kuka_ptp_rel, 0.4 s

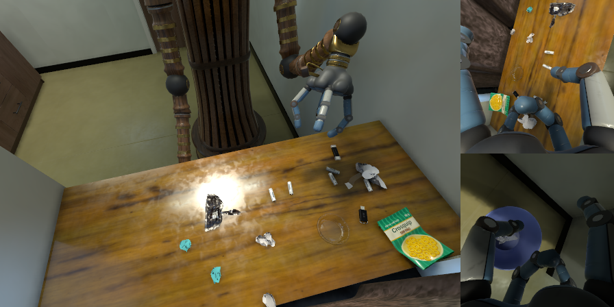R joints 0 14 17 37 11 -10 70, 700 -345 439, 65 -10 -75, -15 -99 0, 78, tips 0 -50 179, 109 0 179, 0 48 179, 26 0 113. L joints 12 23 -9 120 29 -105 69, 729 168 1070, 54 -40 -74, -59 -81 0, 80, tips 0 50 178, 139 0 161, 0 -50 179, 26 0 114. Torso joints 395. Camera 1116 -163 1610, -55 8 -83, 22 97 -5

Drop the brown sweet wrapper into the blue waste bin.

R: PTP_REL {A1 -0.73, A2 -0.62, A3 0.64, A4 1.11, A5 -0.63, A6 -0.44, A7 0.70}
R: GRIP(80.1)
L: GRIP(80.4)
